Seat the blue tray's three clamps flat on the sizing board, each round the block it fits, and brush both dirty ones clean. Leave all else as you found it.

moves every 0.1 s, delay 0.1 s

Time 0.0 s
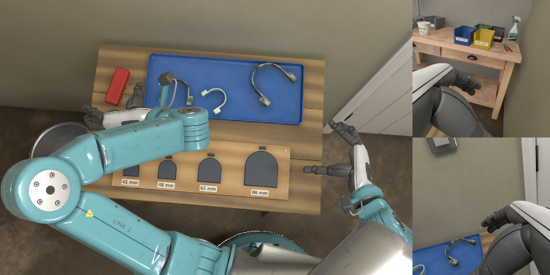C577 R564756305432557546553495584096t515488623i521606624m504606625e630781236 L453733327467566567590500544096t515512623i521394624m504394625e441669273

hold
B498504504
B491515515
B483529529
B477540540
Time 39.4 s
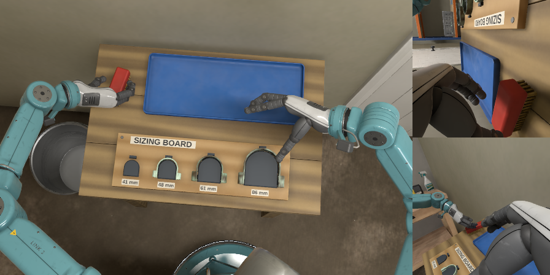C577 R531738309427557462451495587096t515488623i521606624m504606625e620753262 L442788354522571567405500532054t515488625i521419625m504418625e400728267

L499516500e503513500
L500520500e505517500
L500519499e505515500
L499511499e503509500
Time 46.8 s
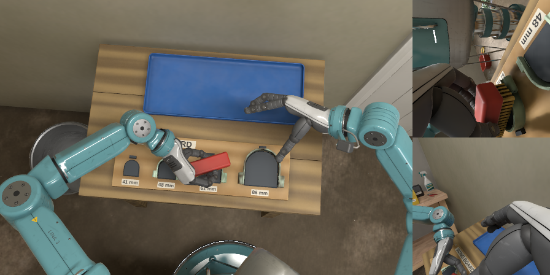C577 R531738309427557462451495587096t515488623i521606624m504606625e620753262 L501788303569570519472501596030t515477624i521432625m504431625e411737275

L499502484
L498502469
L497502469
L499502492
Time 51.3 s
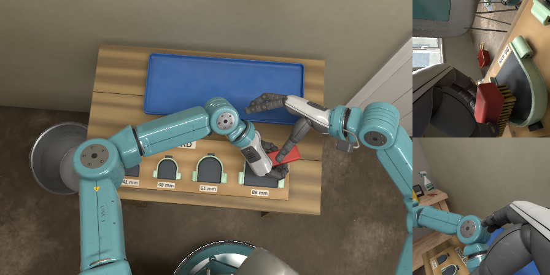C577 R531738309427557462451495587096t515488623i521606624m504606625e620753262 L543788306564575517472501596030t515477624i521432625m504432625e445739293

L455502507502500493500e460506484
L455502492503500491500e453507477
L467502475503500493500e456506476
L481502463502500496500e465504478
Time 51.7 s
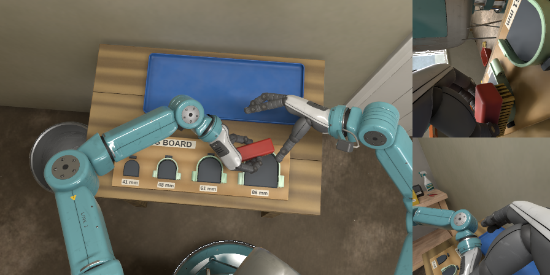C577 R531738309427557462451495587096t515488623i521606624m504606625e620753262 L526788308571568520472501596030t515477624i521432625m504432625e431741287

L491502460e475502483
R500500500 L495500464e482499488
L497491477t504471491e489495494
L499483491e494492499
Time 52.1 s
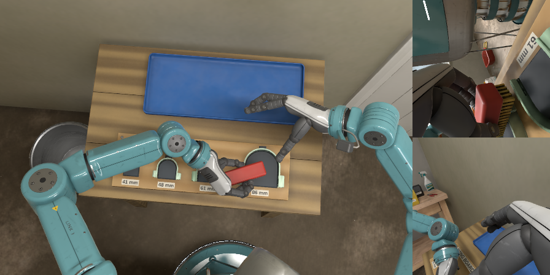C577 R531738309427557462451495587096t515488623i521606624m504606625e620753262 L522788293572566521472501596030t515477624i521432625m504432625e420742281

L500484499e498493501
Le499497501
L500499500
hold
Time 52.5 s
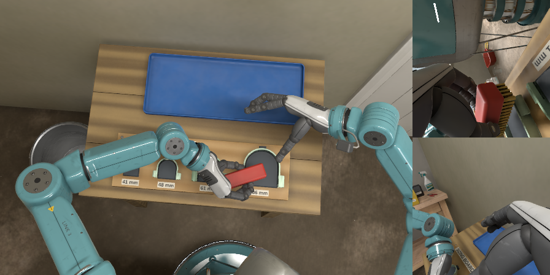C577 R531739309427557462451495587096t515488623i521606624m504606625e620753262 L522783292572566521472501596030t516477624i521432625m504432625e418739281

L498500501500499499500
L485500510500495500500
L471500520499490500500
L461500528499487501500
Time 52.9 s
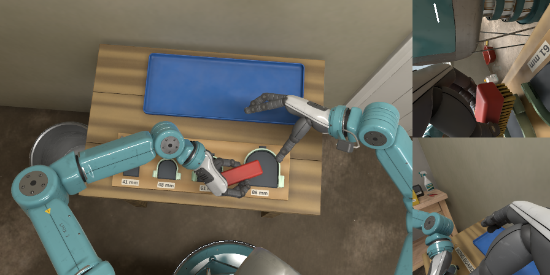C577 R531738309427557462451495587096t515488623i521606624m504606625e620753262 L518783295571566524468501595030t516477624i521432625m504432625e416739279

L457500531499486501500e476489481
L456500531499485501500e478488481
L456501532500485501500e481490482
L456501531500485501500
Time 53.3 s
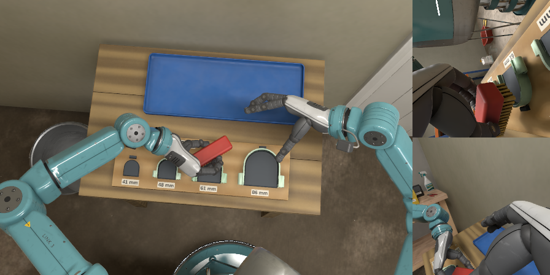C577 R531738309427557462451495587096t515488623i521606624m504606625e620753262 L503783307565567535451502587030t516477624i521432625m504432625e406735272

L457500532499485501500
L457500532499485501500
L457501531499485501500
L456501531500485501500
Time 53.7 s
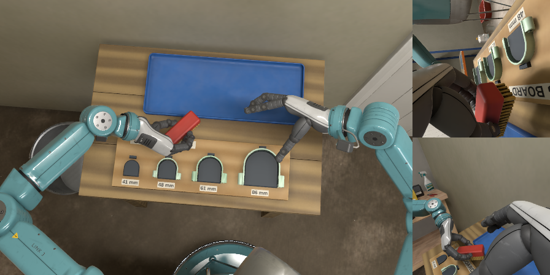C577 R531738309427557462451495587096t515488623i521606624m504606625e620753262 L482783323554568549431502573030t516477624i521432625m504432625e400733265

L457500532500485501500e495493495
L457500532499485501500
L457500533499485501500
L457501532499484501500
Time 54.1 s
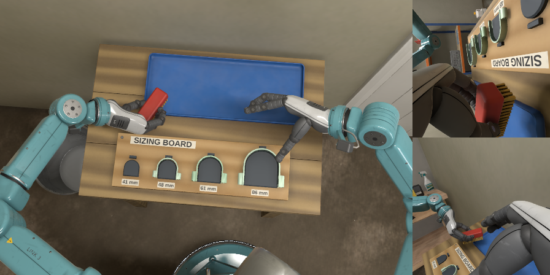C577 R531738309427557462451495587096t515488623i521606624m504606625e620753262 L464783338541570559417502556030t516477624i521432625m504432625e398731263

L457502532500485502500
L459506530500486502500
L464512527500487501500
L478522517500491501500e507507508
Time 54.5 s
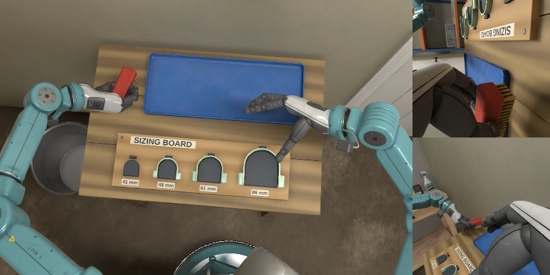C577 R531738309427557462451495587096t515488623i521606624m504606625e620753262 L446785352527571565407501538030t516477624i521432625m504432625e399732264

L492528506e507509507
L499523501
L500515499500500500500
L500506500
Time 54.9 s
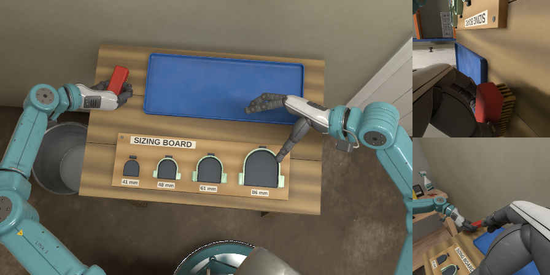C577 R531738309427557462451495587096t515488623i521606624m504606625e620753262 L442795355523571567405500533030t516477624i521432625m504432625e403735267

hold
hold
Lt502477494i499515495m500507497
Lt500492499i500505499m500503499
L500499500t500501500i500499500m500499500
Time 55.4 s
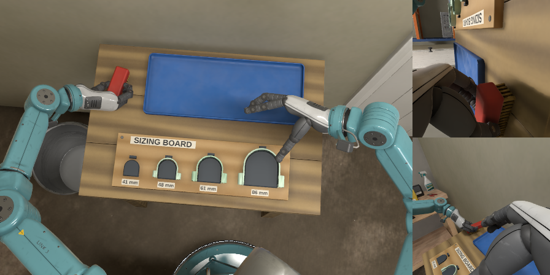C577 R531738309427557462451495587096t515488623i521606624m504606625e620753262 L442796355523571567405500533030t516477624i521432625m504432625e403736267

L500498500t500501500
Lt500501500i500498500m500498500
L500498500t500501500i500498500m500497500
L500497500t500504500i500494500m500494500
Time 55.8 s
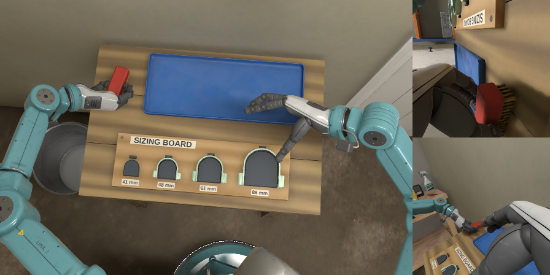C577 R531738309427557462451495587096t515488623i521606624m504606625e620753262 L442795355523571567405500533035t516480625i521430625m504430625e403736267

L500495500t500509499i500489500m500489500
L500486499t500513500i500485500m500486500
L500475498t500515500i500483500m500483500
L497465493t500517500i500483500m500483500
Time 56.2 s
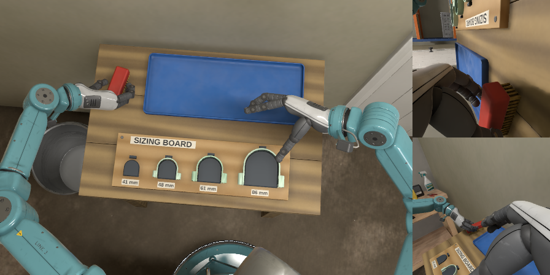C577 R531738309427557462451495587096t515488623i521606624m504606625e620753262 L442793355523571567405500533054t516488624i521419625m504419625e402735267

L495461487t500517499i500484500m500482500
L495464484t500514498i500489499m500486500
L496472486i500493499
L498484492i500497499
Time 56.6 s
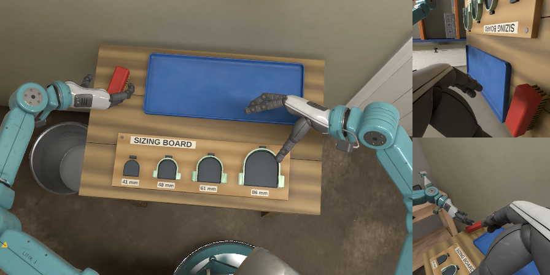C577 R531738309427557462450495587096t515488623i521606624m504606625e620753262 L440777350523571567405500532096t515508624i521397625m504397625e396728261

hold
Lt500501500
hold
hold
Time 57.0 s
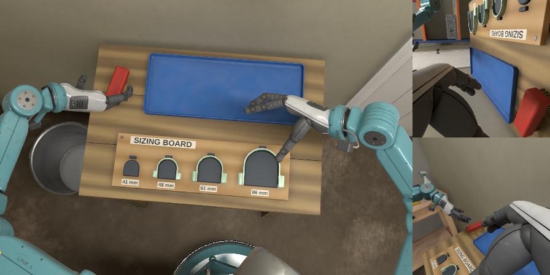C577 R531738309427557462451495587096t515488623i521606624m504606625e620753262 L440773348523571567405500533096t515512623i521395624m504394625e394726258

hold
hold
hold
hold
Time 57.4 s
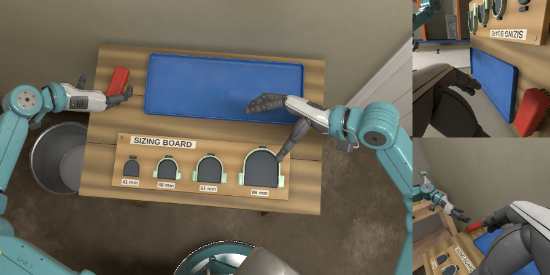C577 R531738309427557462451495587096t515488623i521606624m504606625e620753262 L440773348523571567405500533096t515513623i521394624m504394625e394726258

hold
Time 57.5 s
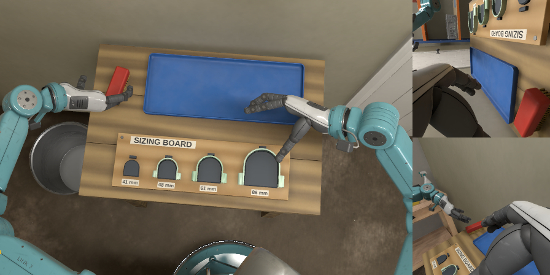C577 R531738309427557462451495587096t515488623i521606624m504606625e620753262 L440773348523571567405500533096t515513623i521394624m504394625e394726258

hold
hold
hold
hold
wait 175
done
